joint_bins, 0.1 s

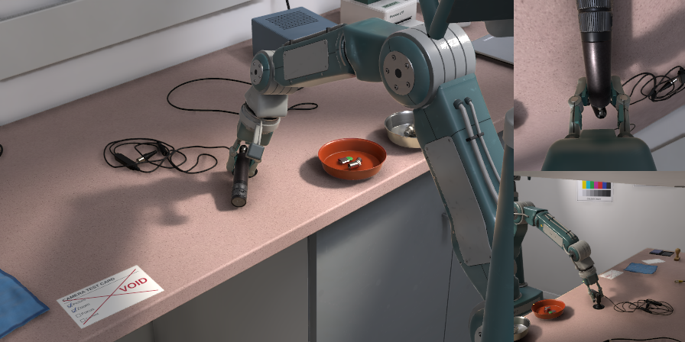R joints 1 29 88 16 48 24, 621 26 994, 29 20 -94, 52 79 33, 24. Camera -475 750 1747, 71 -49 -50, -59 -81 -4

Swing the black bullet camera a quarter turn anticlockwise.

130 130 125 130 135 113 54
